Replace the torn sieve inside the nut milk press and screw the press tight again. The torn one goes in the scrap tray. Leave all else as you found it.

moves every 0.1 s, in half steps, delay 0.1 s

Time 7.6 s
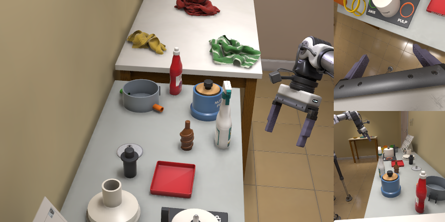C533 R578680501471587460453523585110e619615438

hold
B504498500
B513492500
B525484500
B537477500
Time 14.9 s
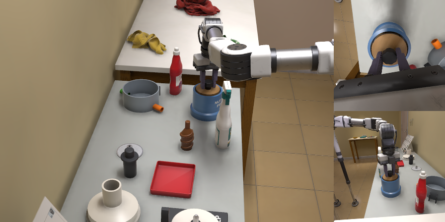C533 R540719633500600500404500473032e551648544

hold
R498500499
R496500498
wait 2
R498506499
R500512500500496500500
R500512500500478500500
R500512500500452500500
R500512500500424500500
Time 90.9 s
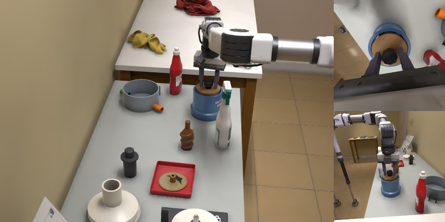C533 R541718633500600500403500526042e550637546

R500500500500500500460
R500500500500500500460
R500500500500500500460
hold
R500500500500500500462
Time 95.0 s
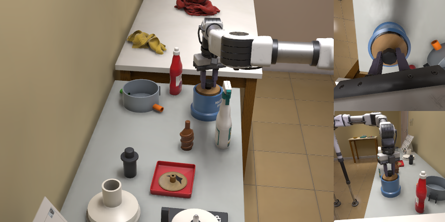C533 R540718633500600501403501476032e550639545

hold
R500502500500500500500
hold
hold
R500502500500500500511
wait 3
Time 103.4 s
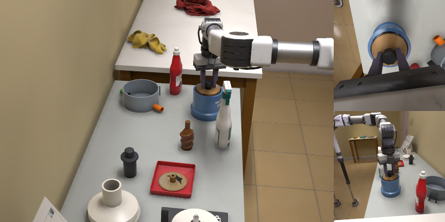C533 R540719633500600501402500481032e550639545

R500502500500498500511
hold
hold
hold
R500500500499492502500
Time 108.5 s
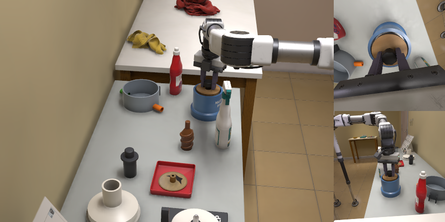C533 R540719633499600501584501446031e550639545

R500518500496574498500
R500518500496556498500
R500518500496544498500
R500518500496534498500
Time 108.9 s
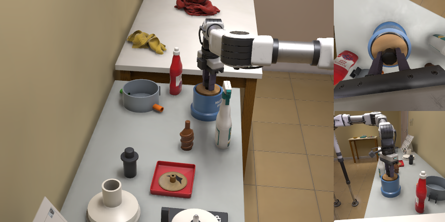C533 R540719633499600501542502409031e550639545

R500518500496528498500
R500518500496526498500
R500518500496526498500
R500518500496524498500
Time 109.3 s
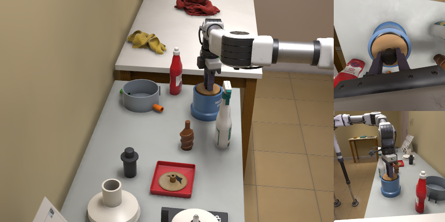C533 R540719633499600502521502402031e550639545

R500518500496524498500
R500518500496526498500
R500518500496526500500
R500518500496524500500
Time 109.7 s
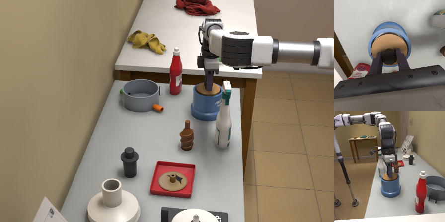C533 R540719633500600502503502400031e550639545

R500518500496524500500
R500518500496526500500
R500518500496526500500
R500518500496524500500
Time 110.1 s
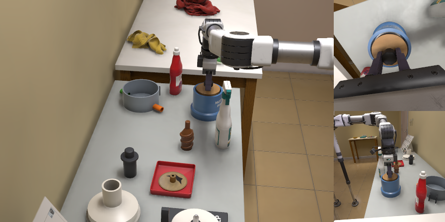C533 R540719633500600502485502401031e550639545

R500518500496524500500
R500518500497526501500
R500518500497526501500
R500518500497524501500
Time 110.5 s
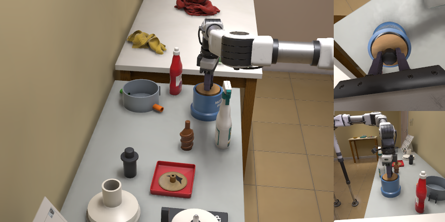C533 R540719633500600502468502405031e550639545

R500518500497524501500
R500518500497524501500
R500518500497526501500
R500518500497526501500
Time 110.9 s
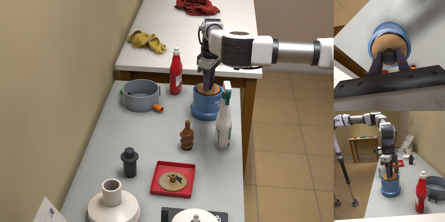C533 R540719633500600502452501412031e550639545

R500518500497524501500
R500518500497524501500
R500518500497526501500
R500518500497526501500
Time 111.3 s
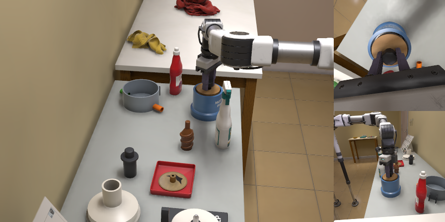C533 R540719633500600502437501422031e550639545

R500518500497526501500
R500518500497526501500
R500518500497526501500
R500518500497520501500
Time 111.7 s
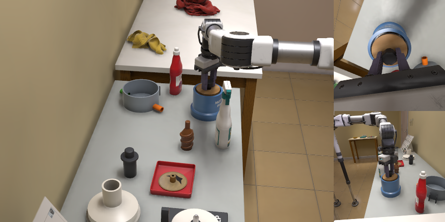C533 R540719633500600502424501435031e550639545

R500518500497514501500
R500518500497512501500
R500518500497510501500
R500518500497510501500
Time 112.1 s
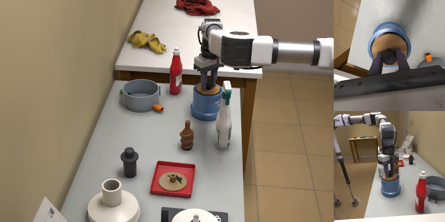C533 R540719633501600501418501443031e550639545

R500518500497510501500
R501518498497508501500
hold
hold
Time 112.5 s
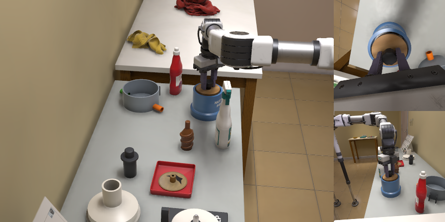C533 R540719633501600501416501446031e550639545

R501522498
R501524498497506501500
R501526498497510501500
R501526498497514501500
R502526496497518501500
R502526496497518501500
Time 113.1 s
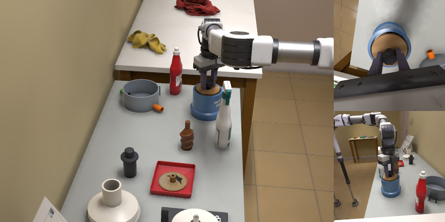C533 R540719634500600501414501449032e550639545

R502526496497518501500
R502526496497518501500
hold
hold
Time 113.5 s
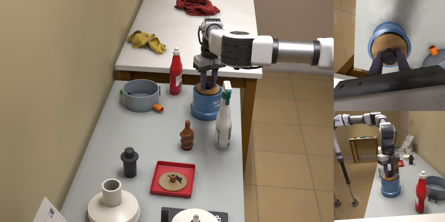C533 R540719634500600502409501458032e550639545

R500514496
R500504496496506500518
R502500496
hold
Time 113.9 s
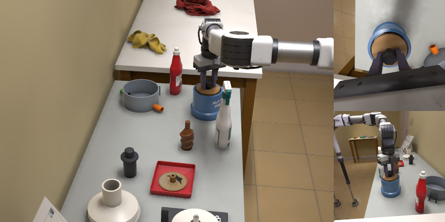C533 R540719634500600501408501460032e550639545

hold
hold
hold
R498500499500500500500
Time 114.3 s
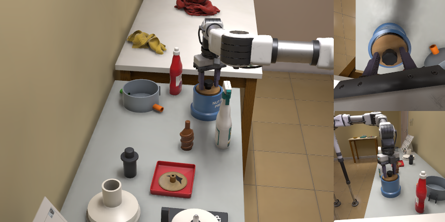C533 R541719633500600500408500461049e550639546

R498490499
R500478500500500500540
R500456500502500501540
R500436500503500504540
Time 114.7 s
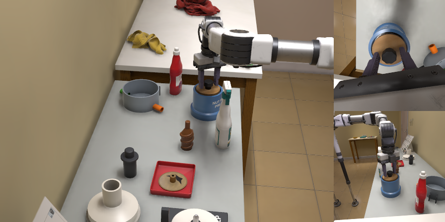C533 R540716633500600500408500461049e550637545

R504420496510500512540
R510414489519500521540e503454441
R518424482527500527540e506458425
R524440478529500528529
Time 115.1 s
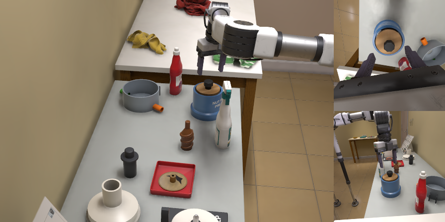C533 R542700632491599508408495461081e550628538

R521464481521500521500
R513480488513500513500
R504492496
R503498499502500501500
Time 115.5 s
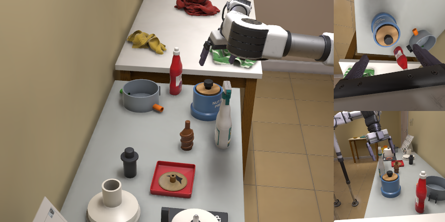C533 R546691628475594523409486460110e552622525

hold
R500502500
hold
hold
hold
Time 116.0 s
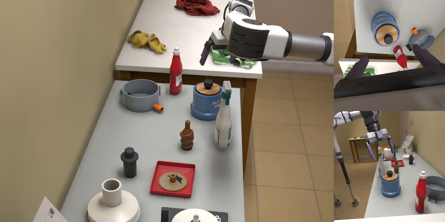C533 R546691628475594524410486460110e553622525

R500502500
hold
hold
hold
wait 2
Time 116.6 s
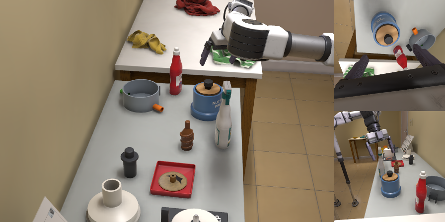C533 R546691628475594524410486460110e552622525

hold
hold
hold
hold
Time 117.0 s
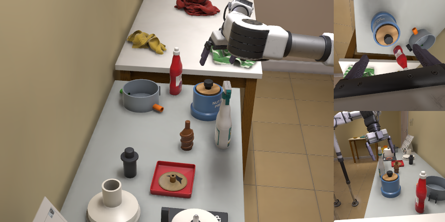C533 R546691628475594524410486460110e552622525

done
